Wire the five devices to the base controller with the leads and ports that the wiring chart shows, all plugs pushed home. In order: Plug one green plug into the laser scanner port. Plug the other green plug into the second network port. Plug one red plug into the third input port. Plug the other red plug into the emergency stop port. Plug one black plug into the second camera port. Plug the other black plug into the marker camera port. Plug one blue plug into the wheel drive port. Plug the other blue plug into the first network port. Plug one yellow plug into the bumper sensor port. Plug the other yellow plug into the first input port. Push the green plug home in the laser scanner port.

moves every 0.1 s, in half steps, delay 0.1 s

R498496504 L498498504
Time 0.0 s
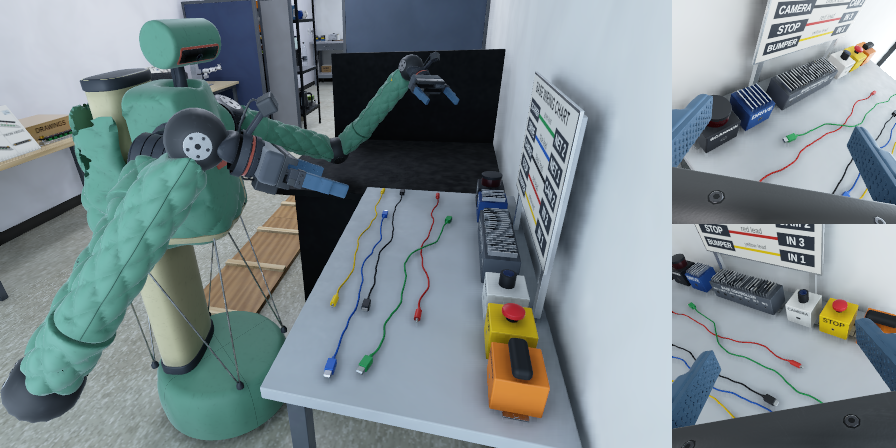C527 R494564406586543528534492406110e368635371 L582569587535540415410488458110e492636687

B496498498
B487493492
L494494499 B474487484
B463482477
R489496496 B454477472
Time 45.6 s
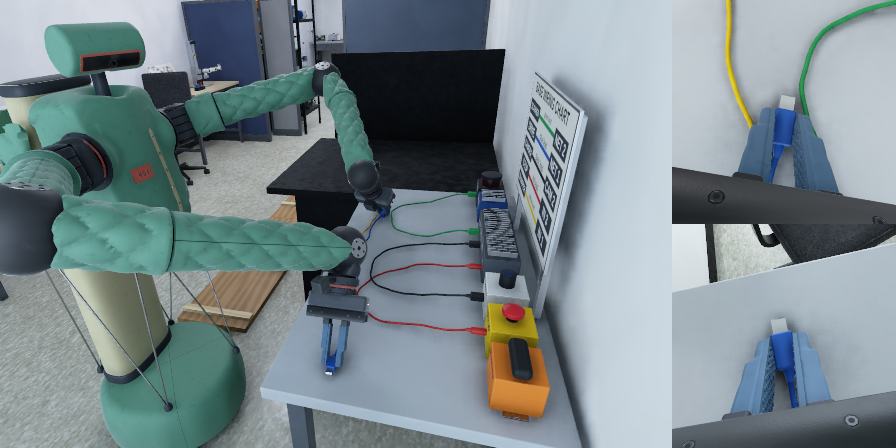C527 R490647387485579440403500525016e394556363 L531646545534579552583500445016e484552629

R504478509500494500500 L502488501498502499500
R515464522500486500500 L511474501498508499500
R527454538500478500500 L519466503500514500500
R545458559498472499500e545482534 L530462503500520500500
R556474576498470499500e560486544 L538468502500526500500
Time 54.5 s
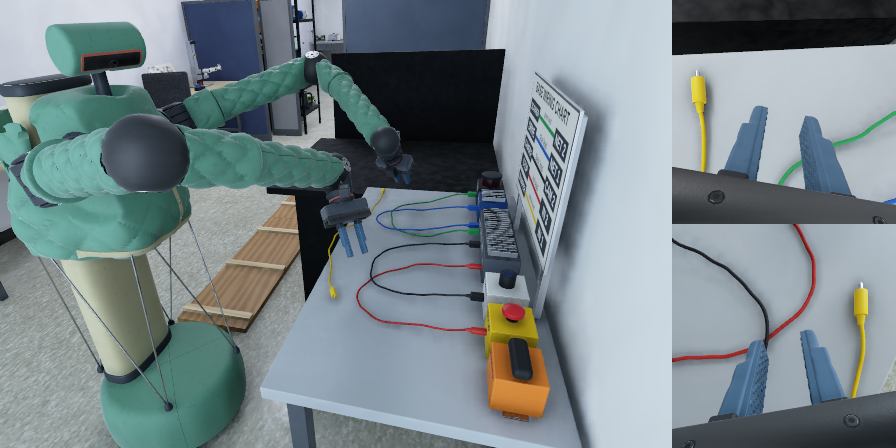C527 R502633457521579443406500466028e422544390 L547632576530579553587500450028e473545653

R434512462500528500500e482516474 L429518543500464500500
R448508469499522502500 L441516536502472501500
R466506479499514502500 L460512523502482501500
R482502490 L479504509500490500500
L492500502
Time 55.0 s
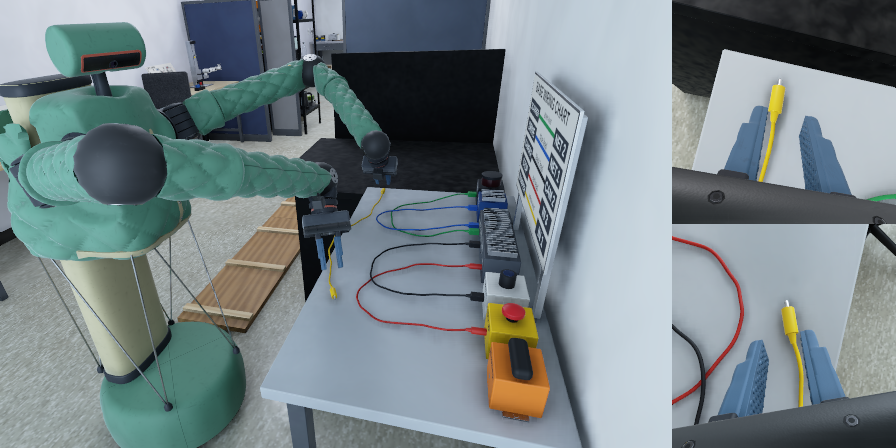C527 R489636449510579440401500484028e418545385 L533636585517579559596500473028e470548659

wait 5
R498498499
hold
hold
R499506493 L500506504
R500518484 L502516513
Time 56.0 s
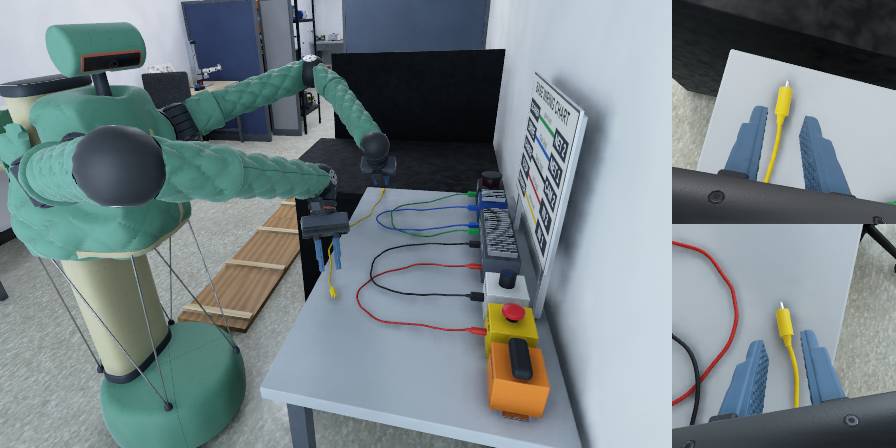C527 R489636449510579440401500484028e418546385 L533637585516579559597500474028e470548659

R503532474 L505530521e507516495
R505538471 L507536524
R505536471 L507532524
R502528476 L505526521
R500516484 L501516514
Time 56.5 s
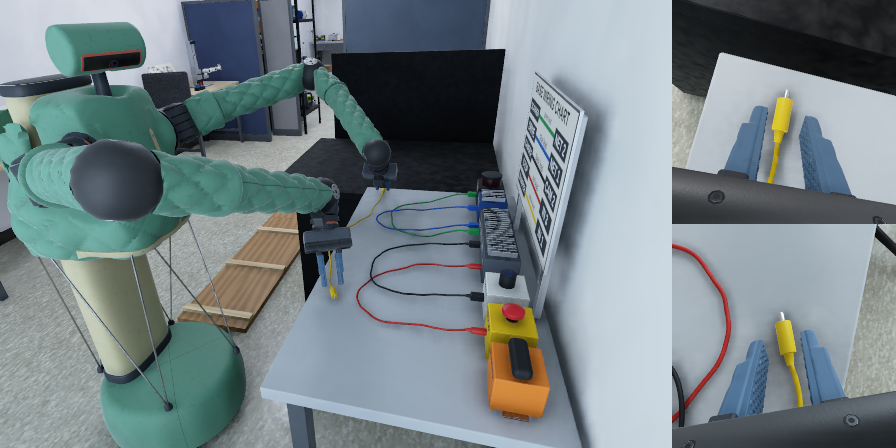C527 R491645443509579440401500484028e417551382 L535645591516579559597500474028e470552661

R499508490 L498508508
R498502495
hold
L498496499
R498498499500502500472 L498496499500500500472
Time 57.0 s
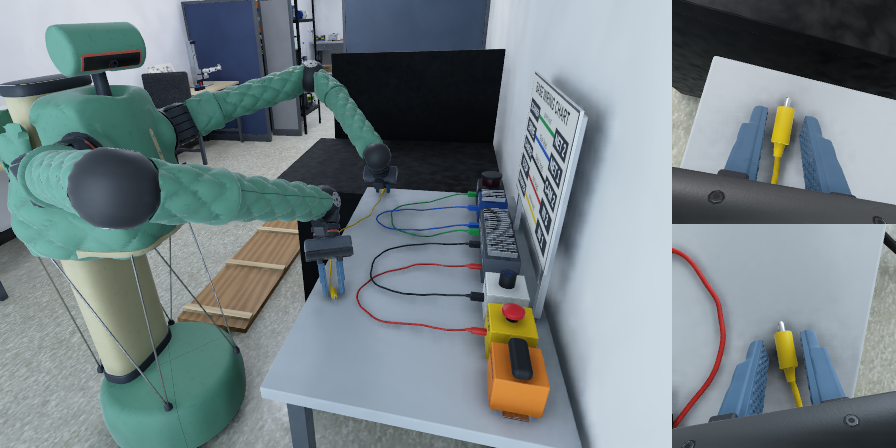C527 R491647441510579440401500484028e416552381 L535648592516579559597500474028e470553662

hold
hold
hold
hold
hold
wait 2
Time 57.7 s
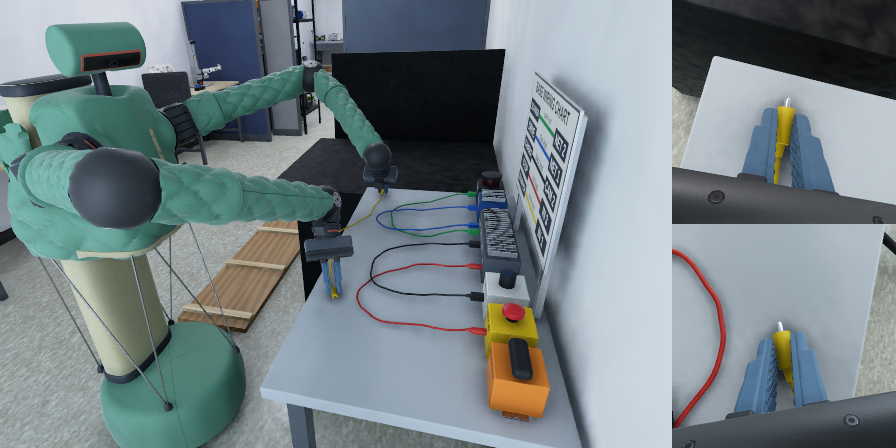C527 R491647441509579439401500485013e416552381 L535648592516579559597500474012e470553662

R498492499503498499500 L499488497500502500500
R500484496503496499500 L501476489500506500500
R507472488500492500500e496488500 L507462470500516500500
R514464478500486500500e490482497 L514454450502526501500
R526462464500478500500 L524462424500534500500
R539468450500472500500 L531476403500538500500e534486430
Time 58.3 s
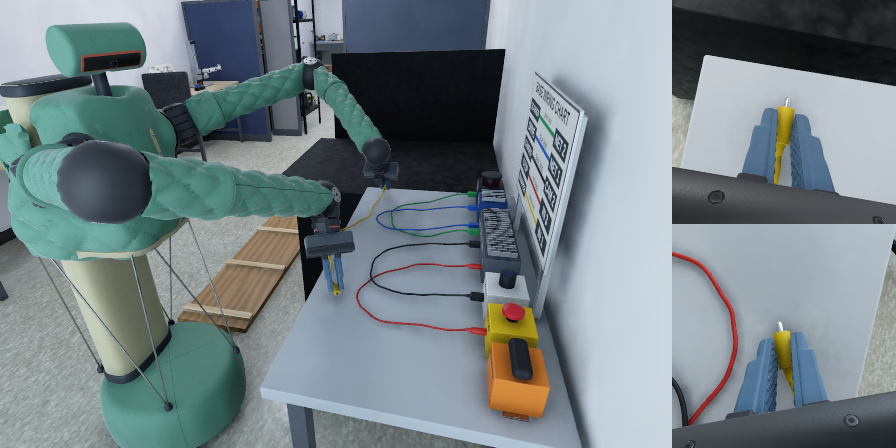C527 R494642438514580441403500477013e412547378 L538640585524579557592501461012e472548657

R548482437500470500500 L534488393501540498500e538492418
R551490432501470498500 L534494389501540498500e536496417
R554492427499468497500 L533496386498540499500e535502416
R555494430499468497500 L532494388498540499500e532506422
R555494430501470498500 L533494386498540499500e530508421
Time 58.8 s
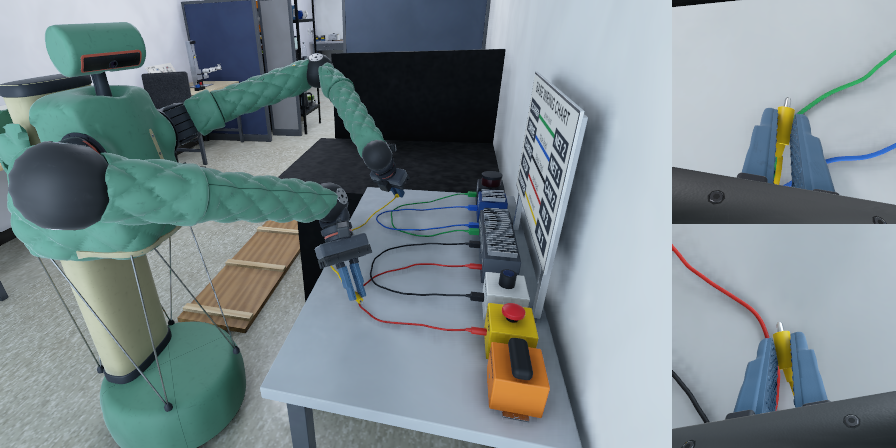C527 R507638421529580447413500451013e402547371 L547638556542579545572501431012e479546638

R555494430500470500500 L533496386498540499500e528512420
R554496431500470500500 L532496388498540499500e525512420
R555496430501468498500 L533494386498540499500
R555494430501468498500 L533494386498540499500
R554496431499470497500e495518493 L531496389500540500500
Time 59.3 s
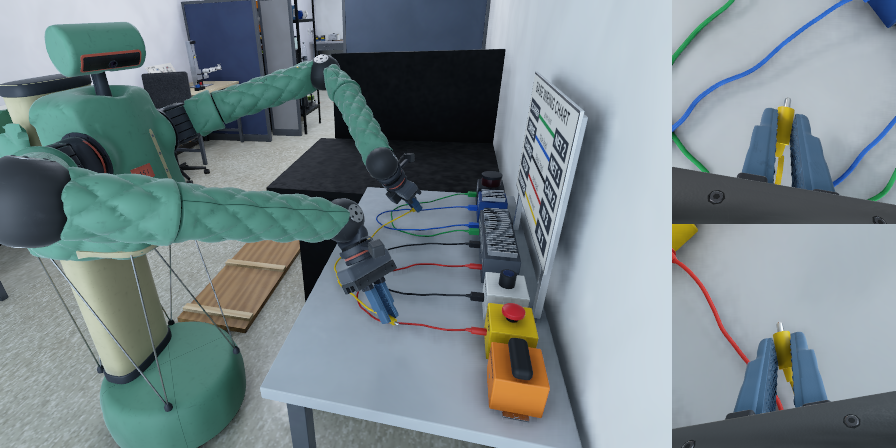C527 R522638402543580458430500429013e394550365 L557638525555579526542500409012e485546619

R554494434499470497500 L531496389498540499500
R554492434500470500500 L532494388498540499500e516524422
R553494433500470500500 L530496387498540499500e514524421
R552496435501470498500 L529496388498540499500e513530423
R550502446501470498500 L531498394498540499500e511536426
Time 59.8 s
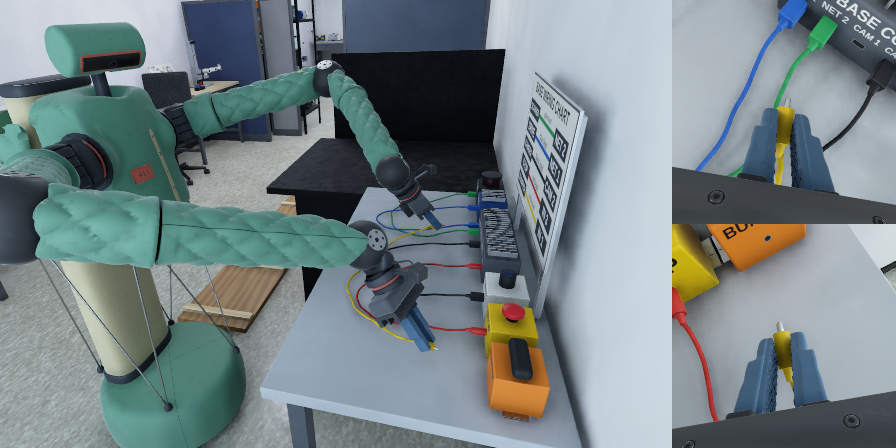C527 R537638383553580471452500412013e392553363 L565638494561579505507501400012e488550601

R545510461499470497500 L532502404498540499500e509540434
R538514477499476497500 L531512431498536499500
R528512490500482500500 L532518458498530499500
R518508501500490500500 L526514482498520499500
R509500500 L516506495498510499500
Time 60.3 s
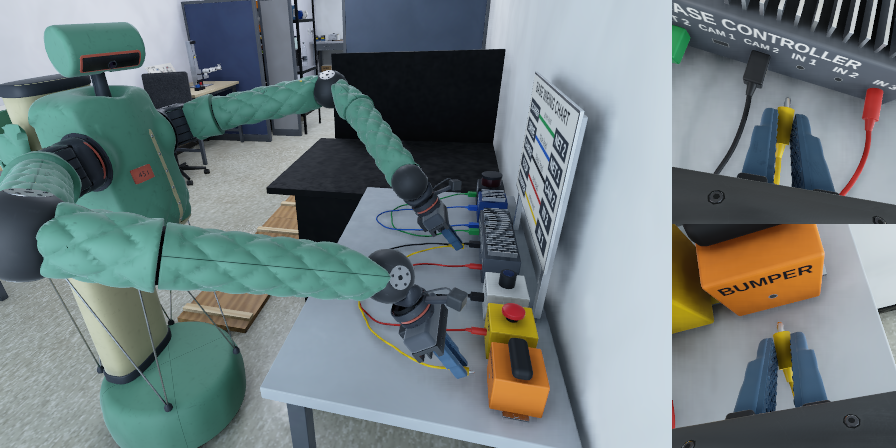C527 R548641375558580483472500404012e395558363 L574641474560579486476501403012e489557592

R502498501500498500500 L506498501
hold
hold
hold
hold
